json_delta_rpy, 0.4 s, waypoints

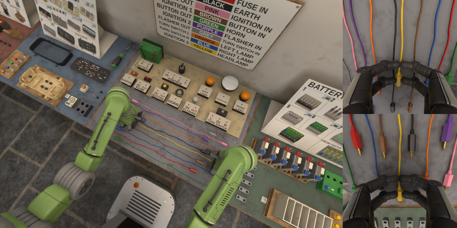R 482 -252 7, -3 1 -100, 100 -1 -3, 0, tips 19 -8 131, 18 6 132, -18 11 130, -18 -12 130. L 485 197 6, 0 0 -100, -100 1 0, 0, tips 18 7 131, 18 -7 131, -18 -14 130, -18 10 130. Base. Camera 359 -88 790, 29 16 -94, 46 -89 -1

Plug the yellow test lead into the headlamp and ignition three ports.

{"right": {"position": {"x": 35.8, "y": 12.2, "z": 32.7}, "rotation": {"roll": 8.7, "pitch": -5.5, "yaw": -7.1}, "thumb": {"thumb_x": 0.0, "thumb_y": 6.5, "thumb_z": -3.9}, "index": {"index_x": 0.0, "index_y": -9.0, "index_z": -5.5}, "middle": {"middle_x": 0.0, "middle_y": -6.5, "middle_z": -2.9}, "ring": {"ring_x": 0.0, "ring_y": 6.5, "ring_z": -2.5}}, "left": {"position": {"x": 33.7, "y": -16.2, "z": 34.1}, "rotation": {"roll": -9.1, "pitch": -4.7, "yaw": 5.8}, "thumb": {"thumb_x": 0.0, "thumb_y": -6.0, "thumb_z": -4.0}, "index": {"index_x": 0.0, "index_y": 9.5, "index_z": -5.0}, "middle": {"middle_x": 0.0, "middle_y": 6.0, "middle_z": -3.0}, "ring": {"ring_x": 0.0, "ring_y": -6.5, "ring_z": -4.0}}}
